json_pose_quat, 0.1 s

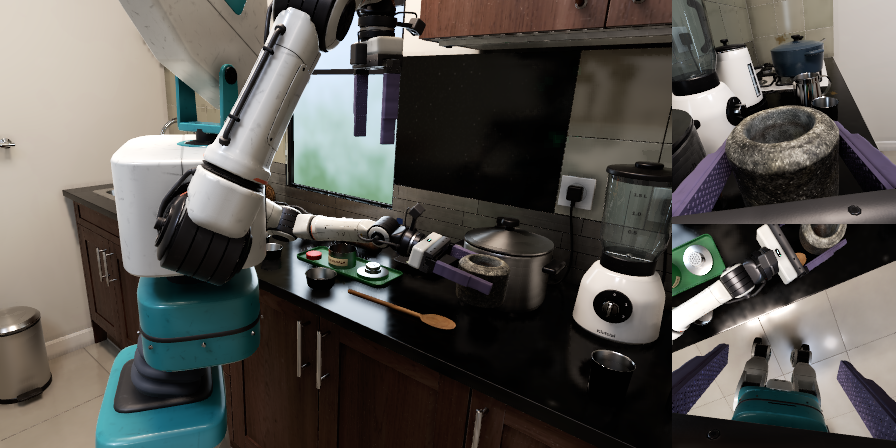R 373 30 432, 0 0 -100, 0 -100 0, 128. L 629 -41 137, 65 -73 -21, -75 -66 1, 104. Base. Camera 45 -776 511, 29 91 -29, 95 -30 2
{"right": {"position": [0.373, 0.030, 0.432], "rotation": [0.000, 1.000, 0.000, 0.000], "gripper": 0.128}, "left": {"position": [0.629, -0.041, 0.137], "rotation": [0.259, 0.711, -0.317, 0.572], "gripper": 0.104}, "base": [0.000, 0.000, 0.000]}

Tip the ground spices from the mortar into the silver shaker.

{"right": {"position": [0.371, 0.030, 0.432], "rotation": [-0.001, 1.000, 0.000, 0.000]}, "left": {"position": [0.652, -0.092, 0.129], "rotation": [0.270, 0.701, -0.333, 0.570], "gripper": 0.094}}
